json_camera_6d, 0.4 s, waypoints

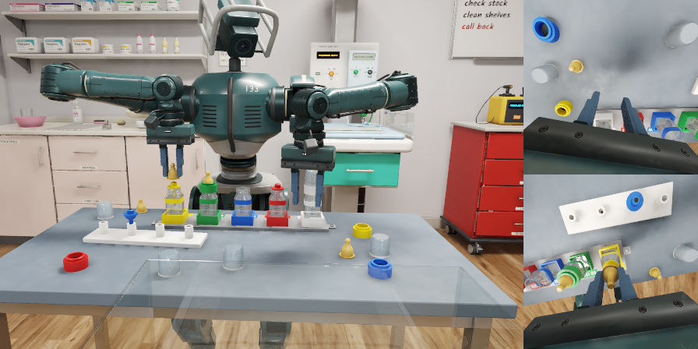R -229 -7 978, 0 98 22, -100 -2 6, 25. L 101 56 846, 0 97 23, -95 -7 29, 39. Base. Camera 354, 1 -98 -22
{"right": {"position": [-0.229, -0.007, 0.978], "rotation": [-0.060, 0.216, -0.974, -0.998, -0.015, 0.058], "gripper": 0.025}, "left": {"position": [0.101, 0.056, 0.846], "rotation": [-0.299, 0.222, -0.928, -0.954, -0.074, 0.290], "gripper": 0.039}, "base": [0.000, 0.000, 0.000]}

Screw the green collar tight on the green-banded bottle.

{"right": {"position": [-0.229, -0.006, 0.978], "rotation": [-0.059, 0.216, -0.975, -0.998, -0.015, 0.057], "gripper": 0.020}, "left": {"position": [0.185, 0.114, 0.809], "rotation": [0.105, 0.231, -0.967, -0.994, 0.020, -0.103], "gripper": 0.039}, "base": [0.000, 0.000, 0.000]}
